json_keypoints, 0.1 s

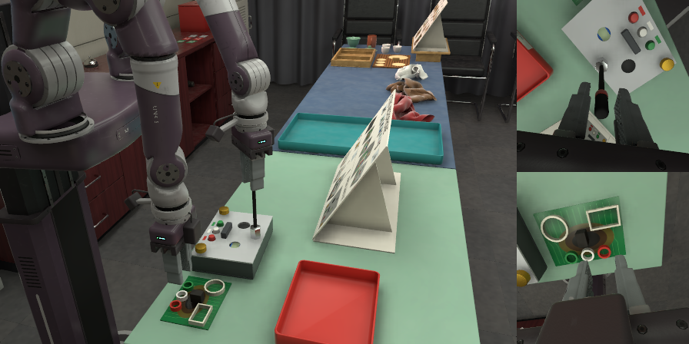R 287 -255 900, -1 1 -100, -13 -99 -1, 30. L 397 -55 994, -1 1 -100, -59 81 1, 30. Base. Camera 558 -917 1451, -15 88 -45, 99 15 -3
{"right": {"points": [288.5, -256.3, 1020.3, 290.5, -230.8, 900.5, 283.9, -279.9, 900.2]}, "left": {"points": [397.9, -55.6, 1114.3, 382.2, -34.2, 994.5, 411.8, -75.2, 994.0]}, "base": [0.0, 0.0, 0.000]}

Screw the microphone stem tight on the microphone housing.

{"right": {"points": [288.4, -256.3, 1020.3, 290.4, -230.8, 900.5, 283.8, -279.9, 900.2]}, "left": {"points": [398.0, -54.5, 1114.4, 374.4, -44.4, 994.5, 420.4, -65.1, 994.4]}, "base": [0.1, -0.1, 0.000]}
